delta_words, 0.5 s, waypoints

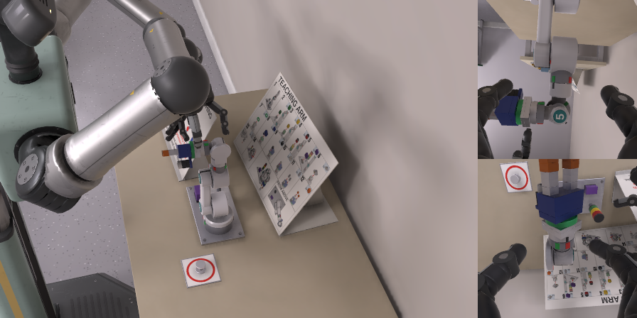R -82 1036 1131, 10 99 2, -26 1 97, 66, tips 0 -42 145, 23 102 130, 0 41 146, -23 101 131. L -59 1158 1258, 23 47 -85, 97 0 26, 93, tips 0 56 145, 23 -101 131, 0 -55 146, -23 -102 129. Base. Camera 1432, 2 71 71, 100 -3 0

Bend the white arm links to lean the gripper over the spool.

R right 52 down 17 away 15 tipaway 0 close 2t500501500i500500500m500499500r500502498 L right 1 near 1 tipaway 0 open 1t500500500i500498498m500500500r500500500 B500500500
